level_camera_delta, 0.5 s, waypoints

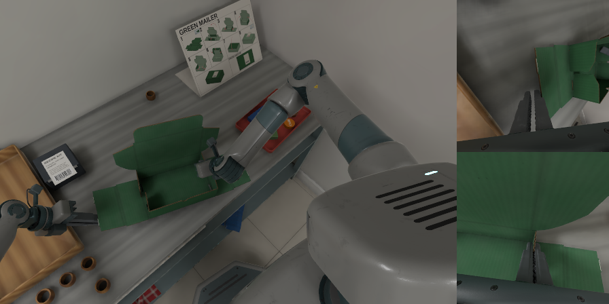R -29 921 513, -32 80 51, 91 11 41, 2. L -363 922 283, 53 81 24, 74 -59 33, 8. Base. Camera 961, 6 85 52, 100 -7 0

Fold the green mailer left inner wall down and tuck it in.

R494502497505499489498 L534449515503500492501 B500500500
